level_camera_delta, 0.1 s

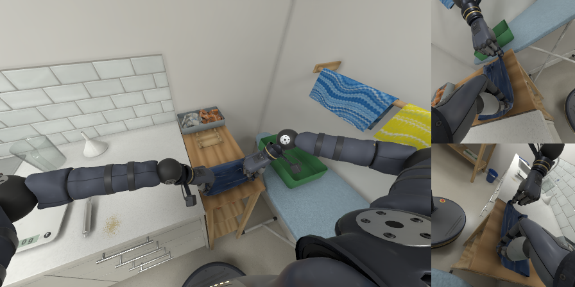R 148 557 338, 0 100 0, -98 0 -20, 0, tips 15 39 125, 17 50 125, 6 45 63, -10 43 56, -22 42 51. L -36 558 286, 0 100 0, -85 0 -53, 0, tips 14 -39 126, 17 -50 125, 7 -45 63, -10 -43 56, -22 -42 51. Base. Head -20 46. Camera 1512, 0 72 70, 100 0 0

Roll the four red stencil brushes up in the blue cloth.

R500497503500501500500t503525489i504476488m500500500r500500500l500500500 L499497502501499499500t504472489i505523489m500500500r500500500l501501500 B500500500
